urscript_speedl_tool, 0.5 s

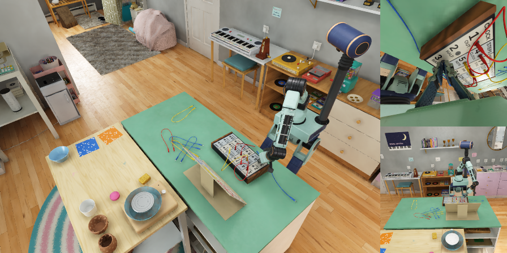R 376 1256 987, -10 87 49, -98 0 -20, 8. Base. Camera 1342, -4 68 73, 100 6 0

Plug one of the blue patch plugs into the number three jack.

speedl(in_tool([0.002, -0.001, -0.001, 0.00, 0.00, 0.00]), a=5)
rq_move(254)
set_base([0.000, 0.000, 0.000])
